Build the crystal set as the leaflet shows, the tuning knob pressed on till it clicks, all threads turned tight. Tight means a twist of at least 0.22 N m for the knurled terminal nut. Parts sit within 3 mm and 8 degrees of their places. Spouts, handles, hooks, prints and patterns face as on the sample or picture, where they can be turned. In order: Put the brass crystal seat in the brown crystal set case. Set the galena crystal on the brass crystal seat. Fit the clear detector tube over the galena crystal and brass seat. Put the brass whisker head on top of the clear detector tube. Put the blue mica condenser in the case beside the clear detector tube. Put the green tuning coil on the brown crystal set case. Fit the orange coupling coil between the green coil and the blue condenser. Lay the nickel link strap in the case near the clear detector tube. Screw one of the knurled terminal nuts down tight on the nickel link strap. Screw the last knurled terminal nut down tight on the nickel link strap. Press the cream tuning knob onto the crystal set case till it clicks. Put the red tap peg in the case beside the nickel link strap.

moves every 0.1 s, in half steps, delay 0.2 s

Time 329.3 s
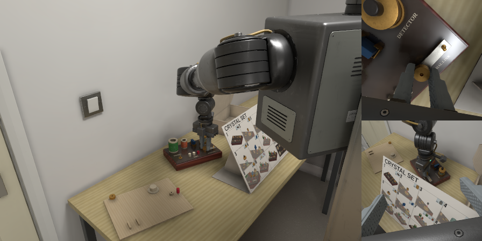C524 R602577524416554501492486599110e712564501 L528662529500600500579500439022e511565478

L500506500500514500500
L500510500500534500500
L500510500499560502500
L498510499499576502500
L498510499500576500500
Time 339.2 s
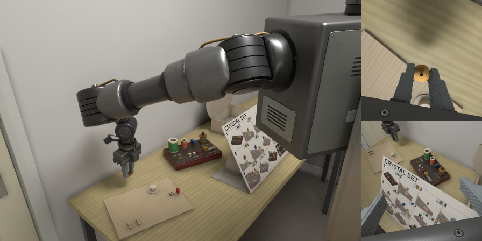C524 R602577524416554501492486599110e712564501 L448658480490599507557500582022e449562421

L592484571505540504500
L596486569503540502500
L597488564503538502500
L598490563502538501500
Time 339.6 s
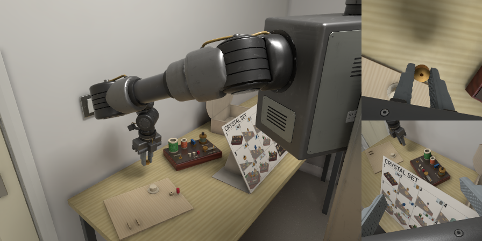C524 R602577524416554501492486599110e712564501 L466655495489599513577500564022e454562433

L599492561500538500500
L602494561498538499500
L601498558497536498500
L603498556496536499500
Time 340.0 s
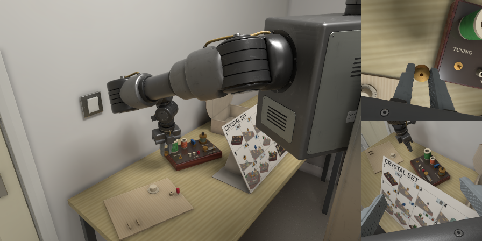C524 R602577524416554501492486599110e712564501 L488653509493598517593500538022e466564450

L604500555494538498500
L605504553491538498500
L602506554490536500500
L600508550489534502500
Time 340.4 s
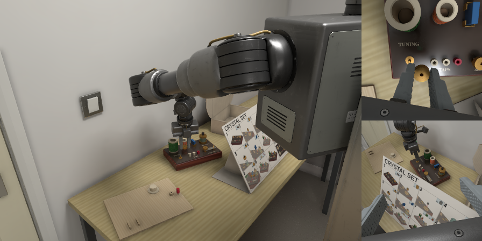C524 R602577524416554501492486599110e712564501 L506653519498599515599500516022e477564461

L597510544487534500500
L586510539487530500500
L567510530489524502500
L547508520493518502500
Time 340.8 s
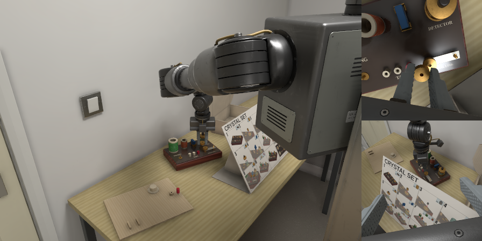C524 R602577524416554501492486599110e712564501 L529655531501600505599500488022e507563478

L526504512496510502500
L509502504
hold
L498500499500500500500
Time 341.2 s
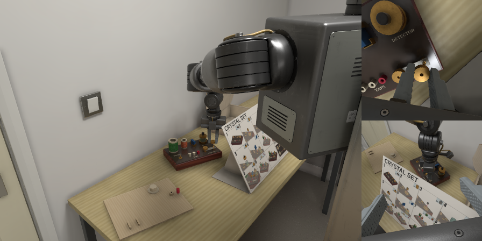C524 R603577524416554501492486599110e712564501 L538656534500600500597500477022e521562481

hold
L500500500
hold
hold
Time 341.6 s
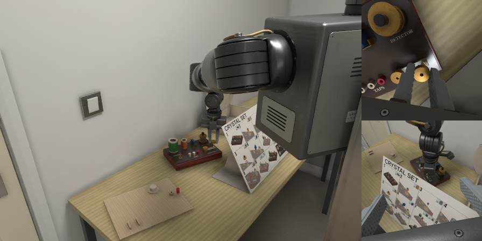C524 R602577524416554501492486599110e712564501 L538656534500600500597500477022e522562482

L500502500
L500504500
L500510500
L502512501
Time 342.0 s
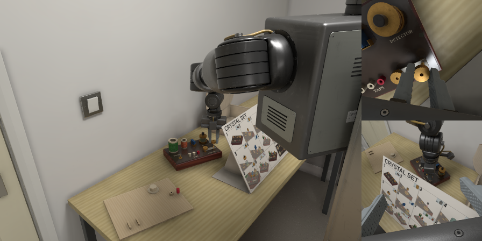C524 R602577524416554501492486599110e712564501 L538657535500600500597500477022e523562482

L503516500
L503516500
L501516498
L498512499
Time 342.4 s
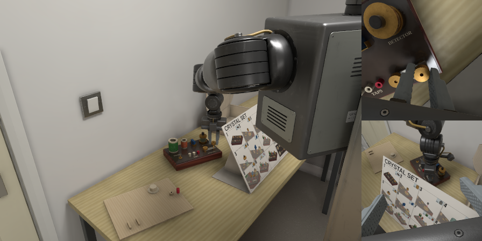C524 R602577524416554501492486599110e712564501 L538659535500600500597500477022e526564481

L500510500
L499506502
hold
hold
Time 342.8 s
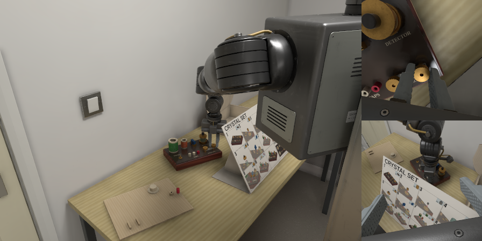C524 R602577524416554501492486599110e712564501 L538662534500600500597500477022e528565481

hold
L500504500500524500509
L500504500500550500500
L499504502500578500500
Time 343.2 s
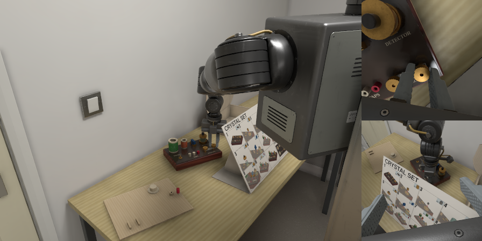C524 R602577524416554501492486599110e712564501 L538662534500600500597500476022e529565481

L499504502500594500500
L499504502502604501500
L499504502502608501500
L499504502502608501500
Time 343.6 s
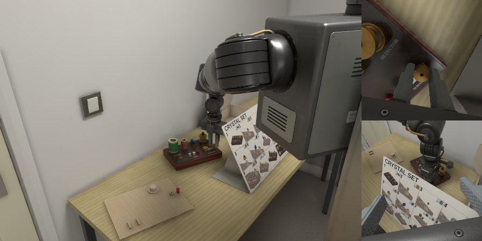C524 R602577524416554501492486599110e712564501 L538662534500600500576500435022e528564482

L499504502500606500500
L499504502500590500500
L499504502500568500510
L499504502502540501500
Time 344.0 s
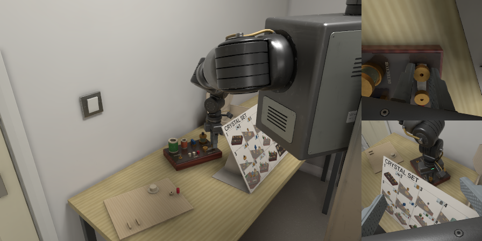C524 R602577524416554501492486599110e712564501 L538662534500600500512500401022e526560483

L499504502502512501500
L500500500500478500500
L501498498500450500500
L501498498500420500500
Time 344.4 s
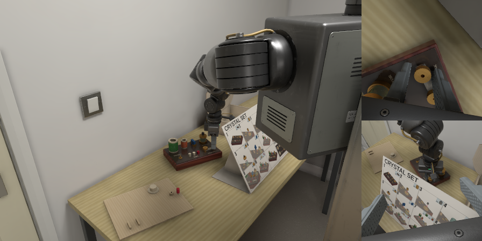C524 R602577524416554501492486599110e712564501 L538662535500600501483501402032e526559483

L500500500500398500500
L497500500500386500500
L498500499500384500500
L497500500500384500500
